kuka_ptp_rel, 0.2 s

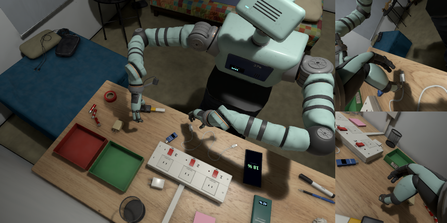R joints 17 75 10 121 97 -79 53, 497 -333 77, -3 23 -97, 99 14 0, 42, tips 13 13 104, 20 68 105, 6 68 105. L joints 108 36 -84 105 118 -51 -16, 419 -103 65, 9 -4 -100, 38 93 -1, 36, tips 12 -15 105, 20 -64 105, 5 -64 105. Torso joints 118. Camera 856 -23 881, -45 -23 -86, -46 89 0

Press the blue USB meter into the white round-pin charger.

R: PTP_REL {A1 15.27, A2 -0.82, A3 -12.57, A4 -3.62, A5 -1.58, A6 -3.56, A7 4.31}
R: GRIP(43.9)
L: PTP_REL {A1 0.57, A2 -2.58, A3 0.91, A4 -5.04, A5 3.58, A6 -2.50, A7 -2.16}
L: GRIP(37.1)
